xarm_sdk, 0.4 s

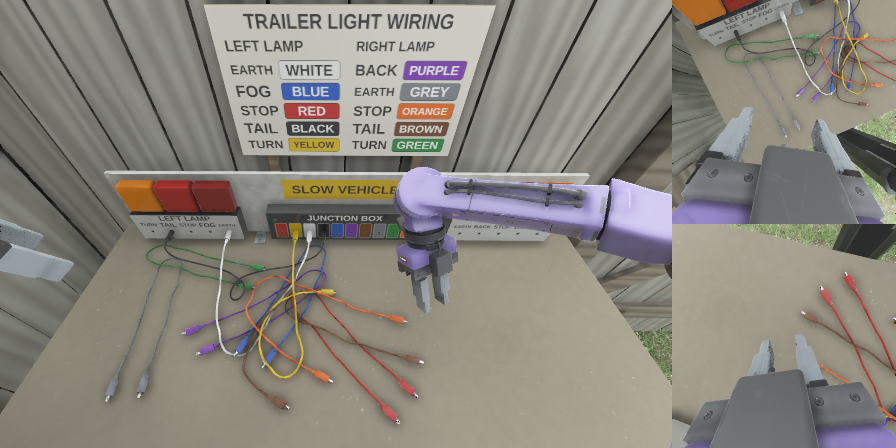R 412 -179 119, -42 -21 -88, -44 90 0, 31. L 375 407 301, 32 -21 -92, -54 -84 0, 80. Base. Head 0 46. Camera 131 1 621, 69 1 -72, 1 -100 0
right.set_servo_cartesian([411.5, -178.7, 119.4, -179.7, -28.4, -153.9])
right.set_gripper_position(281)
left.set_servo_cartesian([375.3, 407.1, 300.7, 179.7, -22.4, -32.9])
left.set_gripper_position(724)
base.move(0.0, 0.0, 0.0)
head.move(0.5, 46.4)

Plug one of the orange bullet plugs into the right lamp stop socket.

right.set_servo_cartesian([426.7, -128.8, 76.9, -179.7, -29.7, -113.9])
left.set_servo_cartesian([375.6, 407.1, 300.5, 179.7, -22.3, -32.9])
base.move(0.2, 0.0, 0.0)
